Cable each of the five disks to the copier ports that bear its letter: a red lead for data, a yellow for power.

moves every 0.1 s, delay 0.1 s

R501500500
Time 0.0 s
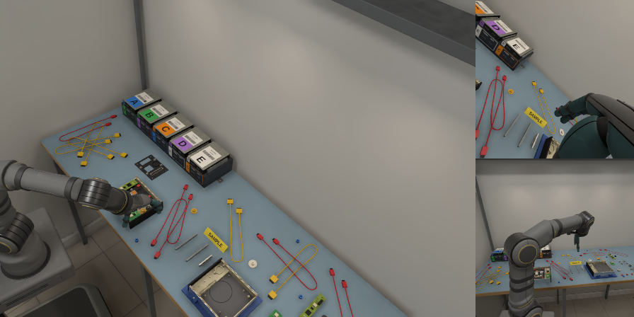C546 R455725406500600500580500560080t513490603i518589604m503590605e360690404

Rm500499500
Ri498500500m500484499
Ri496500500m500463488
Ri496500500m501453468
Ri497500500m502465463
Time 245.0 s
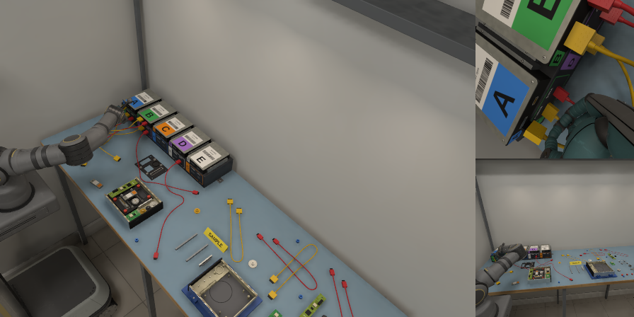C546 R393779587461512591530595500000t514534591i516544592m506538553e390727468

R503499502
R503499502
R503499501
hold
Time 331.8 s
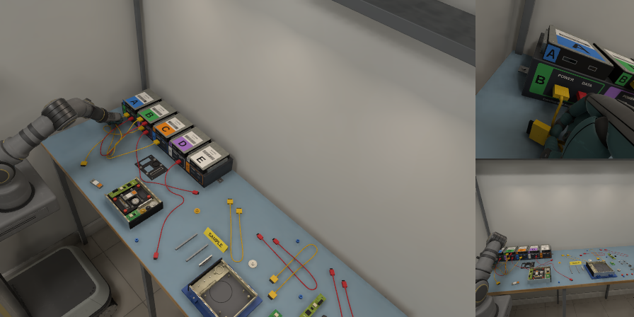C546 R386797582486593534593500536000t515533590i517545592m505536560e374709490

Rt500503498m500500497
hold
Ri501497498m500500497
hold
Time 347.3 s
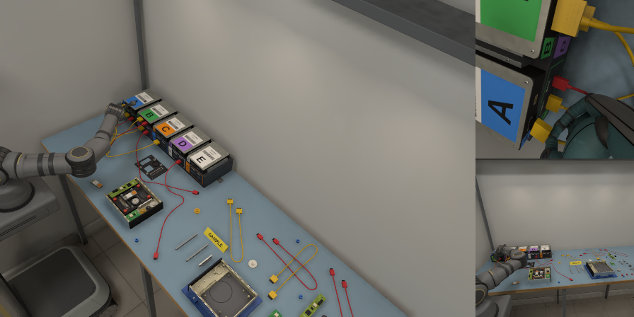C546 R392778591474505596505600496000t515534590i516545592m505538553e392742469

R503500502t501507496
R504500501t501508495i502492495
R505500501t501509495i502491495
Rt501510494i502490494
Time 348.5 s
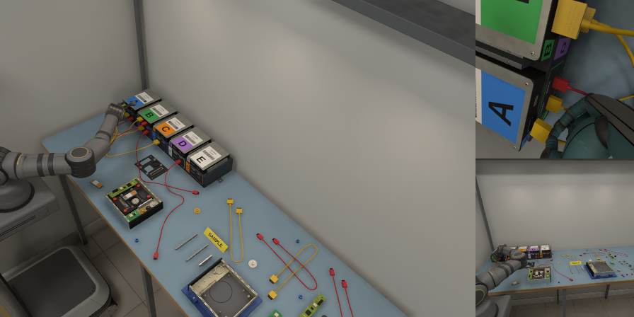C546 R393778591474505596505600496000t515534590i516545591m505538553e392742469

R506500501
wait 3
R507500502t502514491i503487491
R508500503i503486491
R509500503
R510500504
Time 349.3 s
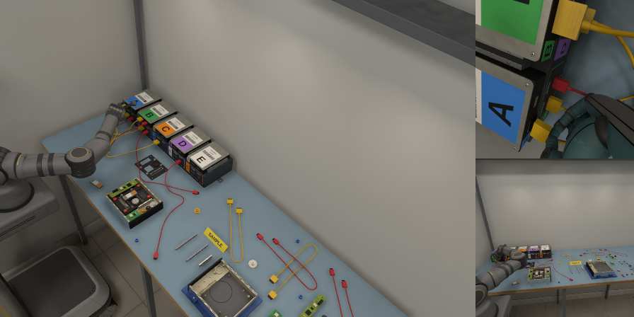C546 R393778591473505596505600496000t515534590i516545591m505538553e392743469

hold
hold
R510499503
hold
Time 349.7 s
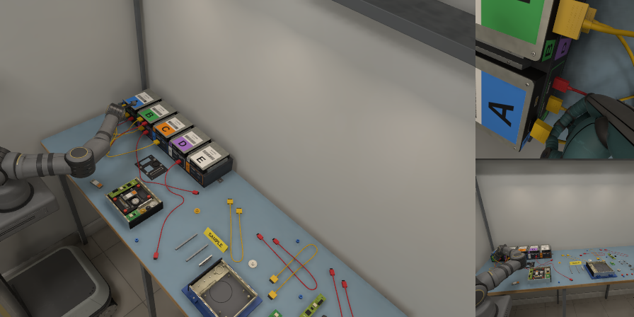C546 R393778591473505596505600496000t515534590i516545591m505538553e391743469

hold
R508499502
R506500502
R503500501500499500500t502513492i503487492
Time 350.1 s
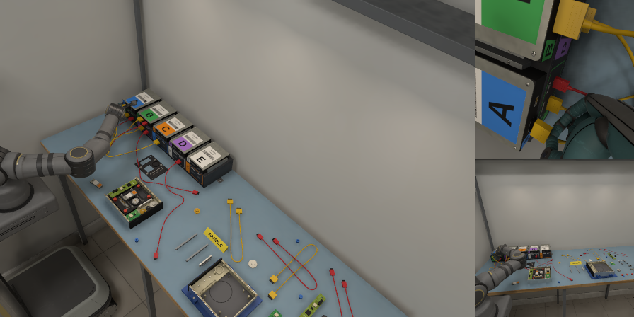C546 R393778591473505596505600496000t515534590i516545591m505538553e391743469

R501500500500497500500
R501500500500495500500i503488492
R501500500501494500500
R501499501501495500500
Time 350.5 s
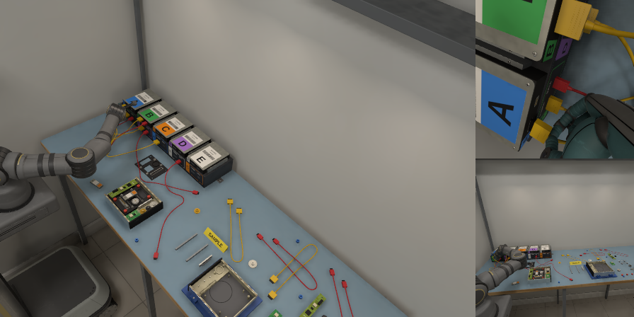C546 R393779591471505596505600496000t515534590i516544591m505538553e392743469

hold
R501499501500498500500t502512492
hold
R501500500
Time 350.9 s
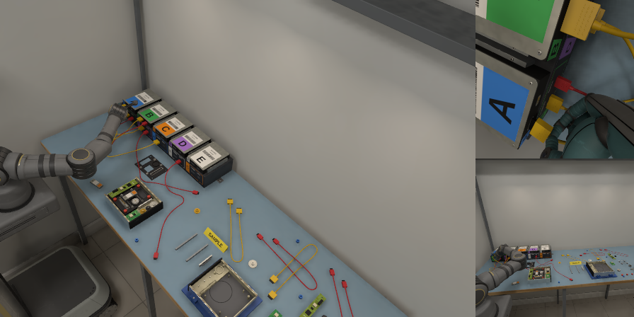C546 R393778591467505594505600497000t515534590i516544591m505538553e391745470

hold
hold
hold
hold
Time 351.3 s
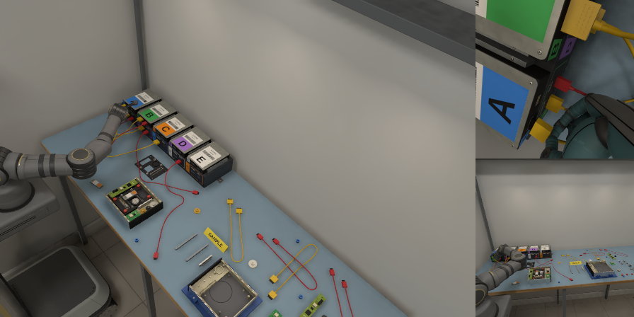C546 R393779591467505594505600496000t515534590i516544591m505538553e391745470

R501499500500499500500
R502499500500497500500
R503499500500494500500
R504499500500492500500
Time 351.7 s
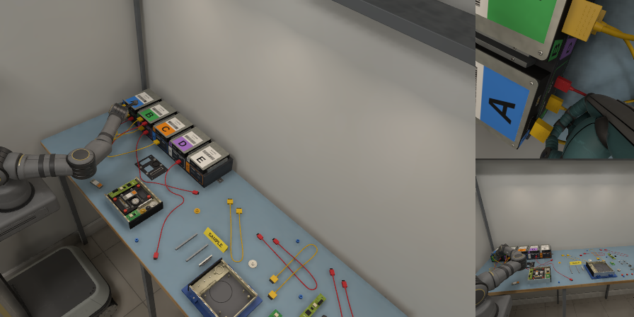C546 R393778591466505594505600496000t515534590i516544591m505538553e391745470

R504500500500491500500
R504500500500492500500
R503500501
hold
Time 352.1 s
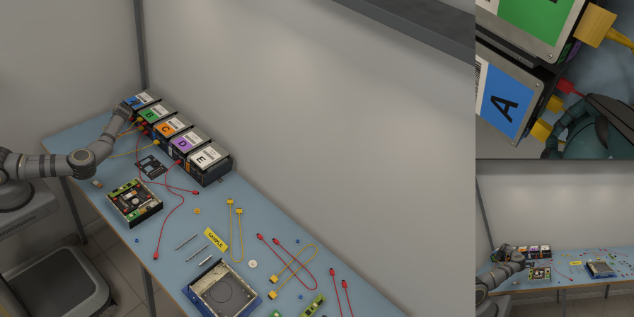C546 R393778590458505591506600497000t515534590i516544591m505538553e391747471

hold
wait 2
R501500500
R500500500
R499500500
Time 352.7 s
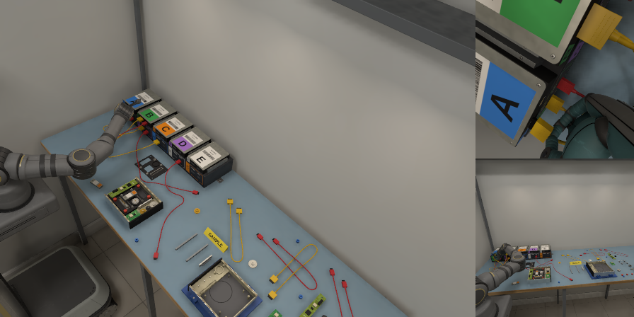C546 R393778590457505590505600497000t515534590i516544591m505538553e391748472

hold
hold
R499499500
Rt501510494i502490494
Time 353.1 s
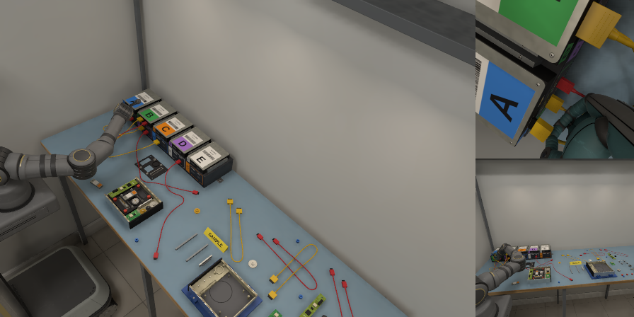C546 R393779590457505590506600497000t515534590i516544591m505538553e391748472

Rt501507496i502493496
Rt500505497i501494497
Rt500506497
Rt499508496i498493496
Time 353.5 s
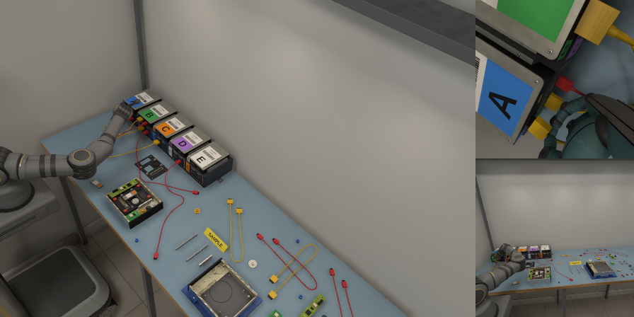C546 R392778590457505590506600497000t516534590i518545592m505538553e391748471

Rt500507496
Rt500506497i501494497
R500500500
hold
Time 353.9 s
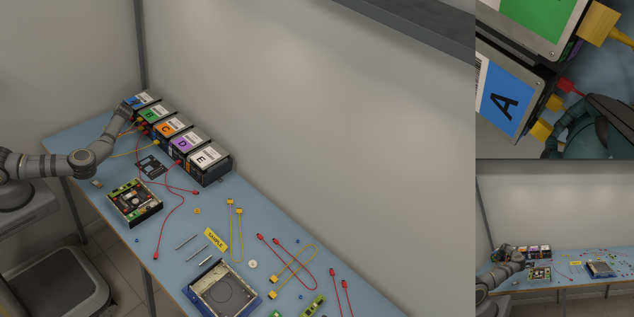C546 R392778590457505590506600497000t515534590i516545592m505538553e391748472

hold
hold
Rt501507496i502493496
Rt501508496
Ri501492495
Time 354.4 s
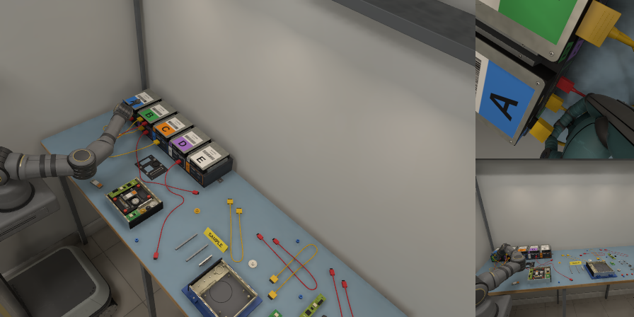C546 R392778590457505590506600497000t515533591i516545592m505538553e391748472

Rt500510494i499491494
Rt500511493i499490493
Rt500513492i499488492
Rt501514491i501487491
